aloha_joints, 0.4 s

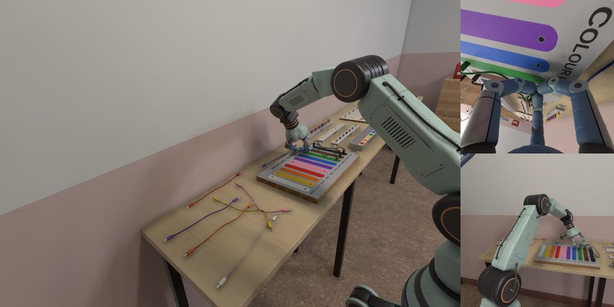R joints 20 33 73 -27 67 16, 504 -310 36, -20 -45 -87, 92 -40 0, 4, tips 0 -10 132, 8 4 132, -10 6 133. Torso joints 87. Base. Camera 53 584 495, 66 -62 -42, -72 -69 -9
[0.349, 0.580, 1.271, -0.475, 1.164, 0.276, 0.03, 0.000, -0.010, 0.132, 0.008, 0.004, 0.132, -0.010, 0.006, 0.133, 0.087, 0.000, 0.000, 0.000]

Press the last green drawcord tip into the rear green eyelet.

[0.352, 0.584, 1.275, -0.466, 1.154, 0.272, 0.00, 0.000, -0.004, 0.128, 0.007, 0.004, 0.131, -0.003, -0.001, 0.126, 0.087, 0.000, 0.000, 0.000]
